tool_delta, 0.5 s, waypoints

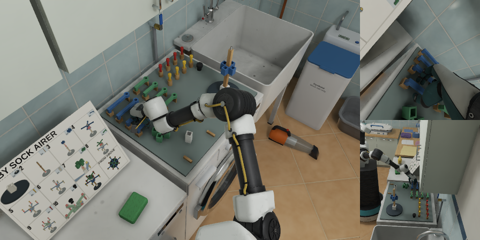R -158 996 760, 11 99 13, -78 1 63, 30, tips 15 24 124, 23 69 126, 6 69 125, -10 40 66, -21 39 59. Base. Camera 1901, 0 79 62, 100 0 0

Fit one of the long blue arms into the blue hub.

R500500500500500500485t500507500i500490500m500491500r500500500l500500500 B500500500
